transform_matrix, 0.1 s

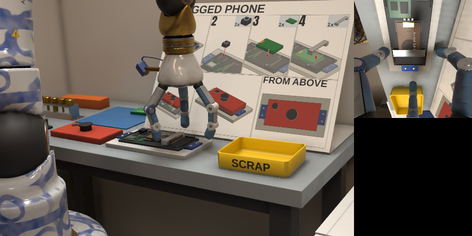R 395 -146 41, 0 0 -100, 71 -70 0, 96, tips 0 -56 146, 48 28 147, -48 28 146. Camera -543 -471 329, 91 33 -26, 32 -94 -6
matrix: 0.701 0.713 -0.001 0.395 0.713 -0.701 -0.004 -0.146 -0.003 0.002 -1.000 0.041; gripper: 0.096; thumb: 0.000 -0.056 0.146; index: 0.048 0.028 0.147; middle: -0.048 0.028 0.146

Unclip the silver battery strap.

matrix: 0.701 0.713 0.007 0.395 0.713 -0.701 -0.007 -0.146 0.000 0.009 -1.000 0.030
